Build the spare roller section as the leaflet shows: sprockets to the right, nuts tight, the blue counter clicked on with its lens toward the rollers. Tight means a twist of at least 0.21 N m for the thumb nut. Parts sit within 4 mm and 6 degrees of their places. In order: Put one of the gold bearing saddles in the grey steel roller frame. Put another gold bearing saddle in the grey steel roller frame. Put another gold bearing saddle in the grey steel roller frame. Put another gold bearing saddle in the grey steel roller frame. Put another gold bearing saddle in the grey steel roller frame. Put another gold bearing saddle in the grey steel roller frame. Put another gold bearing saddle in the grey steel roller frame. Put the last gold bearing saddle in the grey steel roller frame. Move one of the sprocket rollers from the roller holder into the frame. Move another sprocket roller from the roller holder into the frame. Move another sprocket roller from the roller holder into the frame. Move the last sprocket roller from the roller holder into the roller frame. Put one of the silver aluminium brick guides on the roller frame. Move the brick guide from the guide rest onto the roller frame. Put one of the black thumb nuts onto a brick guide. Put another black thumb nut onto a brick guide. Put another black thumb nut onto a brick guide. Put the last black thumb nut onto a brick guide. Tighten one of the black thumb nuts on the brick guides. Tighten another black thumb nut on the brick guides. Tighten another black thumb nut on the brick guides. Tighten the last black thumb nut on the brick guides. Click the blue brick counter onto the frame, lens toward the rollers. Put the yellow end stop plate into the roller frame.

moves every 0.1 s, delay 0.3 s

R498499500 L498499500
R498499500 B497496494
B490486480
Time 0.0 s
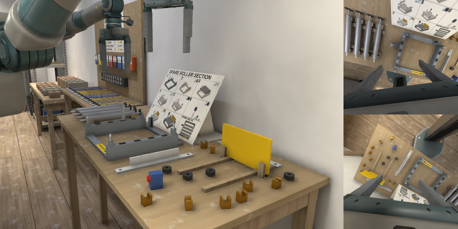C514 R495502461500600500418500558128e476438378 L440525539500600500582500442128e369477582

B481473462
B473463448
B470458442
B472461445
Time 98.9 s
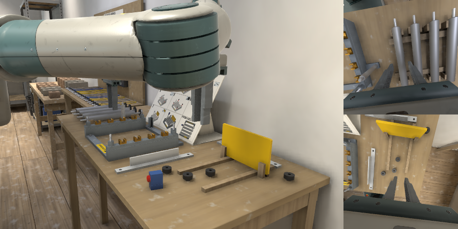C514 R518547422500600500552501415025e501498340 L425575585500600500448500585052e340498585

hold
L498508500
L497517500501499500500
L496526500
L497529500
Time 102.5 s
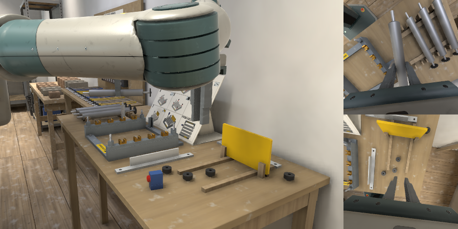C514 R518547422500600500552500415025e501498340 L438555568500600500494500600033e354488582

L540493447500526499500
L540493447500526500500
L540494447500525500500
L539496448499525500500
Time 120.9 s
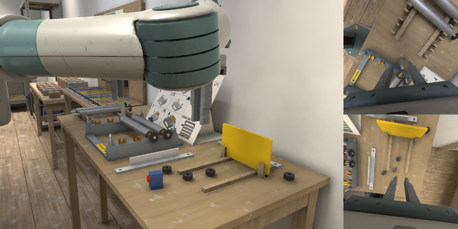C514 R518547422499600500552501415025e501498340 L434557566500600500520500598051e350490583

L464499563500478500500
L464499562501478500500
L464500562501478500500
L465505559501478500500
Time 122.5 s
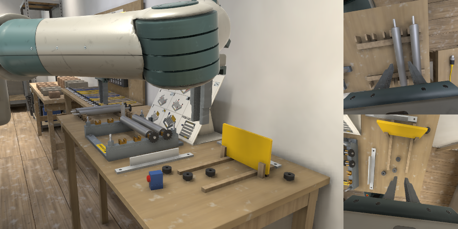C514 R518547422500600500552501415025e501498340 L406574616500600500447500585051e327499586

hold
hold
hold
L500500499
L500500498
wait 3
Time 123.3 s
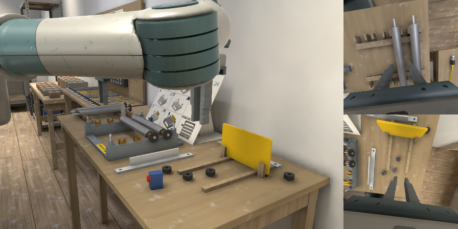C514 R518547422500600500552501415025e501498340 L406575616500600500447500585051e327499586

hold
L499507498
L498516498500501500500
L498525498
L499528499
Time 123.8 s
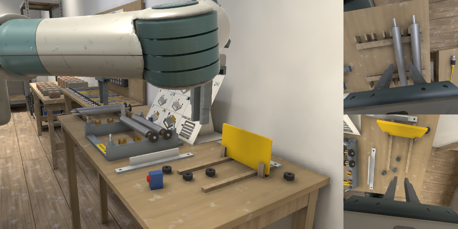C514 R518547422500600500553501415025e501498340 L406575615500600500447500585051e327499586

L499525499
L499520499
L499513499
L499509499
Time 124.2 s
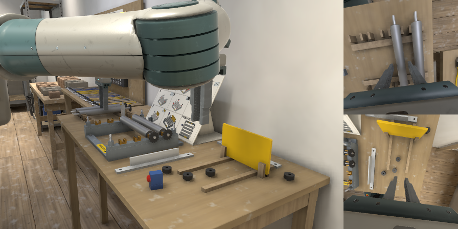C514 R518547422500600500552501415025e501498340 L406584615499600500448500585051e327503586

hold
L499503500
hold
L499500500500500499470
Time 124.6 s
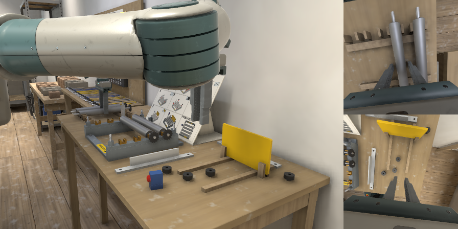C514 R518547422500600500553501415025e501498340 L406588615499600500448500585051e327505586

hold
hold
hold
hold
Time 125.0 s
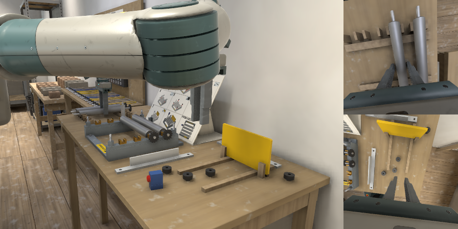C514 R518547422500600500552501415025e501498340 L406588615500600500448500585033e327505586

hold
L499487499
L500475499
L500461499
L500453499
L500447497500503500500
L501445495500508500500
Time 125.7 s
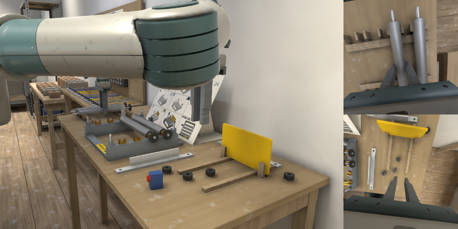C514 R518547422500600500553500415025e501498340 L406585615500600500448500585033e326503586

L505446487500515500500e503474499
L509450476500520500500
L516461460500523500500
L521473447500524501500
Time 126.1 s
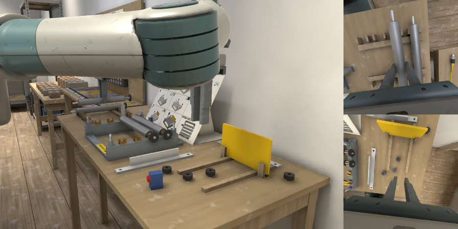C514 R518546422500600500552501415025e501498340 L406569614500600500452500588033e325496586

L525486437500524500500
L527493433500523500500
L528497432500523500500
L528498431499522500500
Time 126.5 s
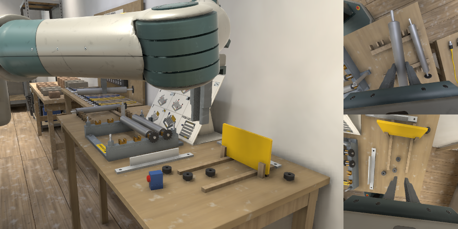C514 R518546422500600500552501415025e501498340 L412557602500600500475500597033e328491586

L528498431499523500500e537497496
L528498431499522500500e538497495
L527498431500523500500e542495493
L527498431500522500500e545496491
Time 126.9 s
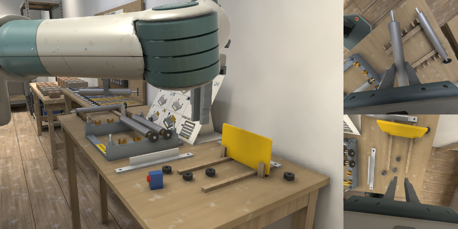C514 R518547422500600500552501415025e501498340 L421557580500600501501499600033e337490585

L527498431500523500500e547496489
L527498431499522500500
L527498431499522500500
L527498431499522500500
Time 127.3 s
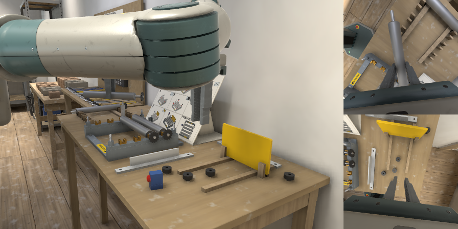C514 R518547422500600500553500415025e501498340 L430557558500600501526499596033e351489583

L528498431500523499500
L527498432500523499500
L526503433500524499500
L524510438499524500500e550506472
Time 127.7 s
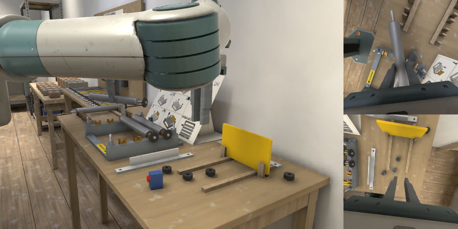C514 R518547422500600500552501415025e501498340 L440557535500600500550500587033e368488577

L520524448499524500500e544516474
L515536461499524500500e534523479
L508541477500519500500e521527487
L503538489500513499500e511526493
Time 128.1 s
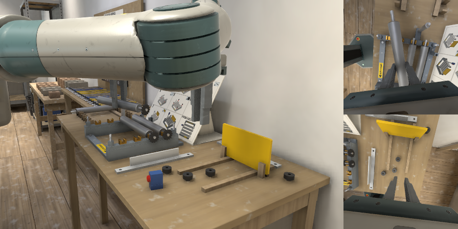C514 R518547422499600500552501415025e501498341 L448559514500600500571500570033e385490568

L500526497500507499500e504519498
Le501510499
hold
hold
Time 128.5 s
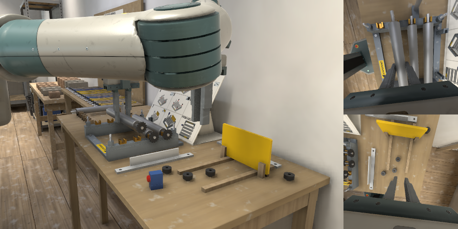C514 R518547422499600500553501415025e501498341 L452572506500600500584500554033e390498564

hold
hold
hold
hold
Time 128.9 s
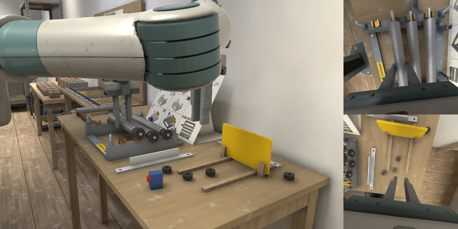C514 R518547422499600500553501415025e501498341 L452575506501600500585499552033e390499564

L497497501
hold
hold
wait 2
L499498500
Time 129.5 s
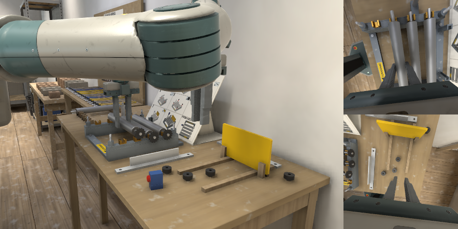C514 R518547422499600500552501415025e501498341 L452575506501600500585500552033e390499565

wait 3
L499499499
L499502498500500501500
L499505498
L498508499
L498511499
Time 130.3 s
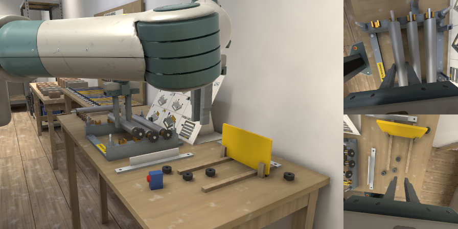C514 R518547422499600500553501415025e501498341 L452575506501600500585500552033e390499565

L498513500
L499509500
hold
hold
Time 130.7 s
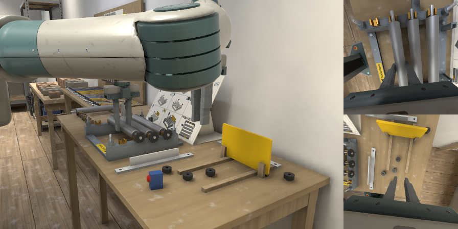C514 R518547422499600500552501415025e501498341 L451579506499600500585501553033e391502564

hold
L499502499500500500510
hold
hold
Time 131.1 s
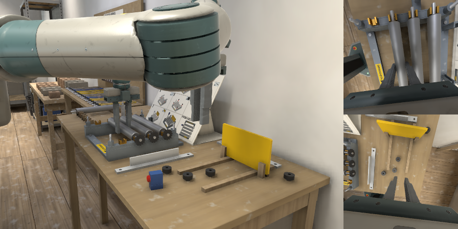C514 R518547422500600500553501415025e501498341 L452580506500600500585500553033e391502564

hold
hold
L498485501
L498470501
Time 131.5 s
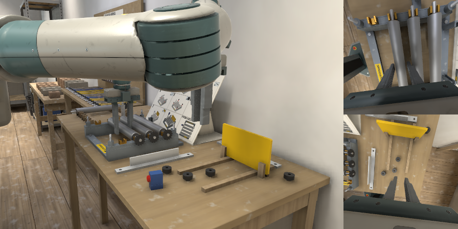C514 R518547422499600500552501415025e501498341 L452581506499600500585500552043e391503564

L498451503500494499500
L496441507500488500500
L492441516500481500500e487462507
L487447527500478500508
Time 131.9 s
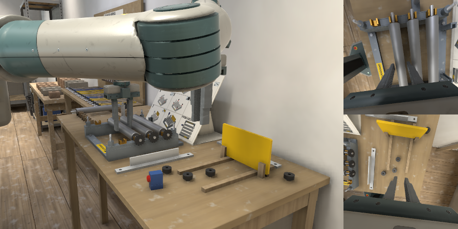C514 R518547422499600500553501415025e501498341 L452574506500600500585500553043e390499564

L481461540500476500500
L476475551500476500500
L472490559500477500500
L471499564500478500500
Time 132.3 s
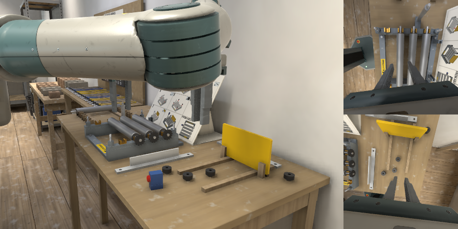C514 R518547422499600500552501415025e501498341 L449556513500600500570500571051e383487568

L469505565500479500500
L469507566500480501500
L469508565500480501500
L470508566501480501500e452505515
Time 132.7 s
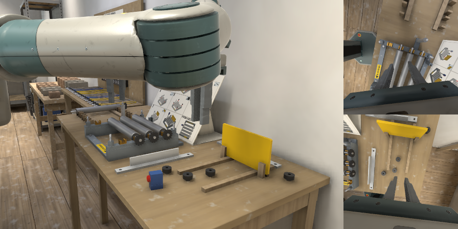C514 R518547422499600500553501415025e501498340 L440554533500600500550500587051e367487577

L470508566501480500500e452505513
L470508566501480500500e456504510
L469507565501480500500
L469508565500480500500
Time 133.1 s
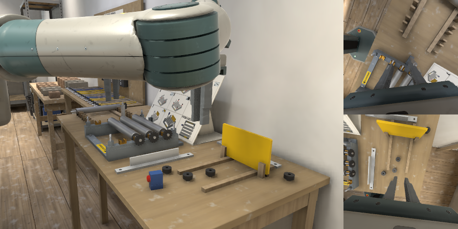C514 R518547422499600500552501415025e501498340 L431557554500600500529501596051e350489583

L470508566500480500500
L470508566501480500500
L470508566501480500500
L469508565501480500500
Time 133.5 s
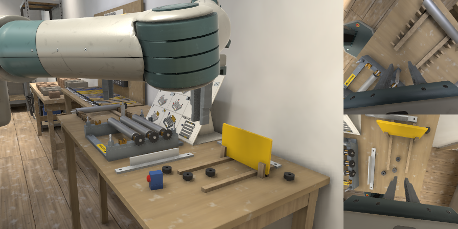C514 R518547422499600500553501415025e501498340 L421560576500600499507501600051e337492585

L469508565501480500500e480504501
L470508565501480500500
L470507565501480500500
L470508565501480500500
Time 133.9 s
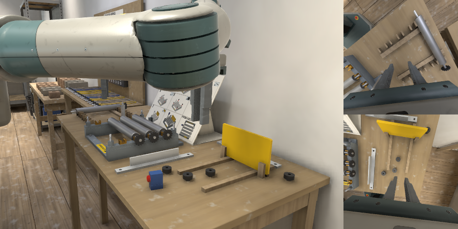C514 R518547422500600500552501415025e501498340 L412563597500600499484501599051e327494586

L470509564501480500500
L472511560501481500500
L479516545501483500500
L487520528501487500500
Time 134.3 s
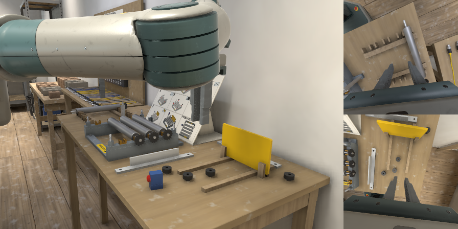C514 R518547422500600500552501415025e501498340 L404565616500600499465501594051e324495586

L494520513
L498516505
L499510501501499500500
L499506499
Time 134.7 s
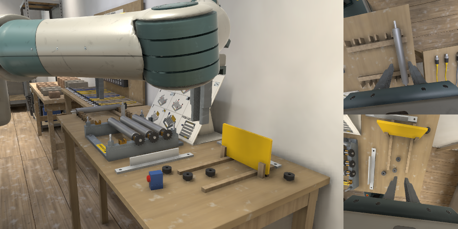C514 R518546422500600500553501415025e501498340 L397572631500600499448501585051e325499586

hold
hold
hold
hold
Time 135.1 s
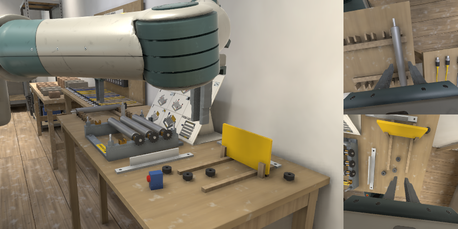C514 R518546422500600500553501415025e501498340 L397575631500600500447500585051e325500586

hold
hold
L500499498
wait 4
L499505497
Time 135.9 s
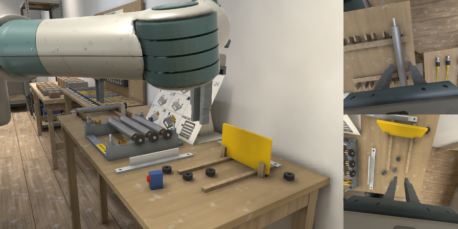C514 R518546422500600500552501415025e501498340 L397575631500600500447500585051e325500586

L498513496
L498522496
L498528498
L498527499
L499523500
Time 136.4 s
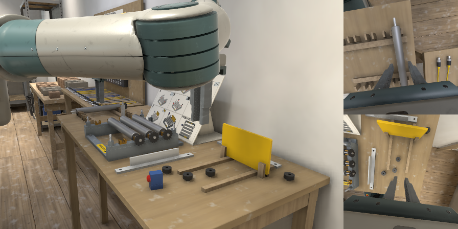C514 R518547422500600500553501415025e501498340 L397577630500600500447500585051e324501586

L499515500
L499510499501500500500e504502500
L499505499
L499503499
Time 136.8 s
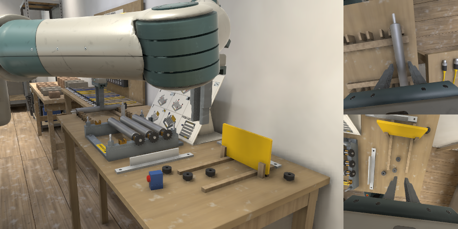C514 R518546422500600500553501415025e501498340 L397586630500600500447500585051e325505586

hold
hold
hold
L500499499500500500469
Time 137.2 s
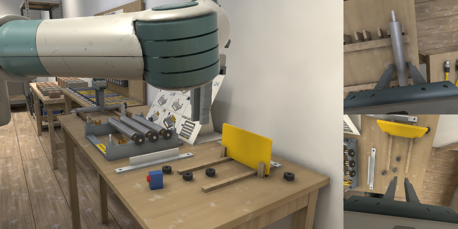C514 R518547422500600500553501415025e501498340 L397588630500600500447500585051e325505586

hold
hold
hold
hold
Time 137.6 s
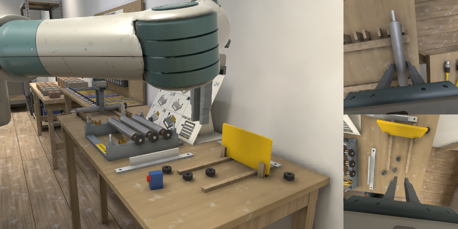C514 R518546422500600500553501415025e501498340 L397588630500600500447500585033e325505586

hold
L500488499
L500476499
L500462499
L500454498
L499449498500502499500
L500448496500506500500
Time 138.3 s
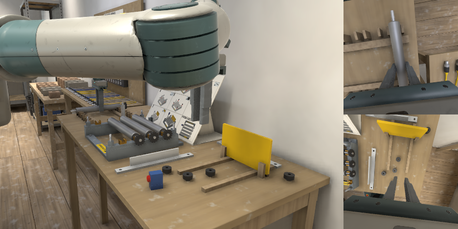C514 R518547423500600500552500415025e501498340 L397585630500600500447500585033e325503586

L503446488500512500500
L507448476500518500500
L513458459500521500500
L517470446500522500500
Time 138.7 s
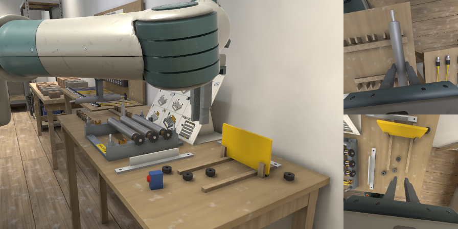C514 R518546422500600500552500415025e501498340 L397570629500600500450500587033e323496586

L520483436500521500500e503491500
L521492433499520500500e506495500
L521497431499519500500e510496500
L521498431499519500500e514498500
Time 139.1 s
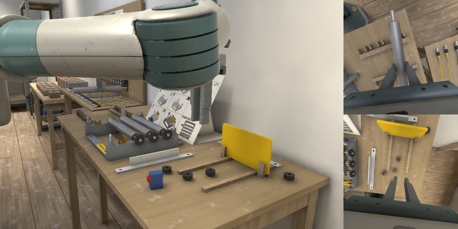C514 R518546422500600500552500415025e501498340 L401557617500600501471499596033e321492586

L522498430499519500500e519498500
L522498430499519500500e523499500
L522499430499519500500e528497499
L522499430499519500500e530498499
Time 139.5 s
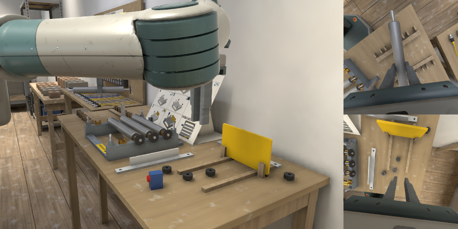C514 R518547422499600500553500415025e501498340 L408557595500600501493499600033e324491586

L522499431499519500500e534498498
L522498431499519500500e538498497
L521499431499519500500e542497495
L521499431500520500500e546497493
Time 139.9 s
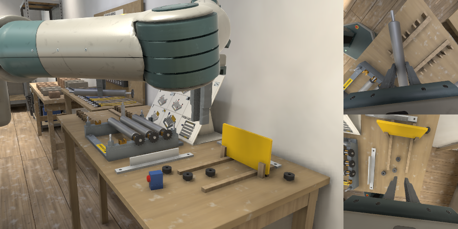C514 R518547422499600500553501415025e501498341 L416557573500600501514499599033e333490586

L521498431500519500500e548496491
L521498431500519500500e552497488
L521498431499519500500e554497485
L521498432499519500500e556499482
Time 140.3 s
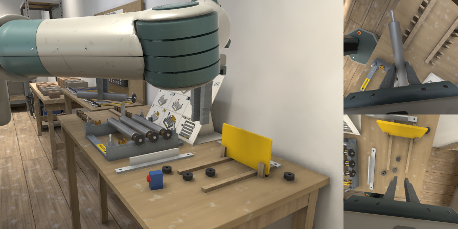C514 R518547422500600500552501415025e501498340 L423557551500600501536499593033e347489584

L521498432499519500500e557498479
L521498432499519500500e556499477
L520502433499520499500e556500473
L519509436500521499500
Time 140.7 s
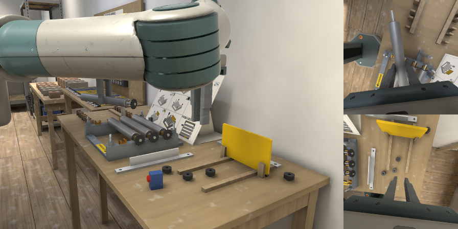C514 R518547422500600500553501415025e501498340 L430557529500600501555500584033e364488578

L516524446500523499500
L512537458500522500500
L506543475499518500500
L502539487499512500500
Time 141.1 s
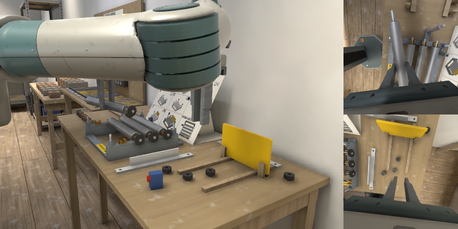C514 R518547422499600500553501415025e501498341 L437559507500600500572500569033e382489569

L499525496
hold
hold
hold
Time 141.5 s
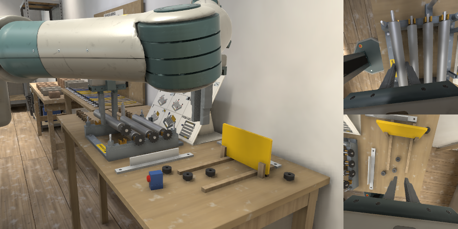C514 R518547422499600500553501415025e501498341 L440573498500600500584500554033e388498566

hold
hold
hold
hold
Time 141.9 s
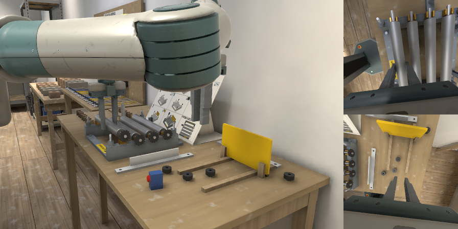C514 R518547422499600500552501415025e501498341 L440575498500600500585500553033e388499566

L498498501
hold
L498498501
hold
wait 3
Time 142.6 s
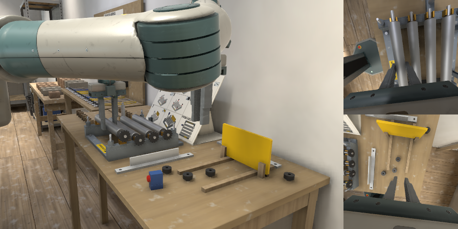C514 R518547422499600500553501415025e501498341 L440575499500600500585500553033e388499566

hold
L498500500501501500500
L498503499
L498506499
L499508499
L499511500
L499512500
hold
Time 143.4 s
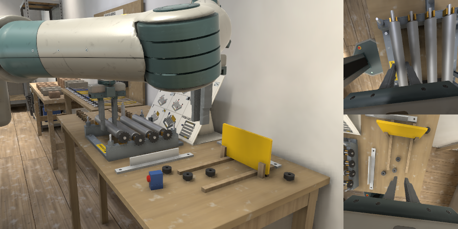C514 R518547422499600500553501415025e501498341 L439576498500600501585500552033e389500565

L499503500
hold
hold
L498501500500500500510
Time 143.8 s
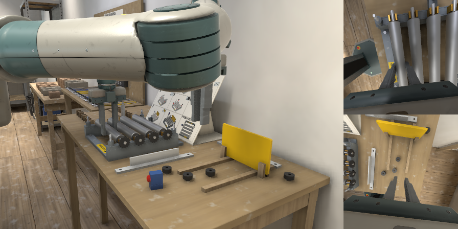C514 R518547422499600500552501415025e501498341 L440580498500600500585500552033e389503565

hold
hold
hold
hold
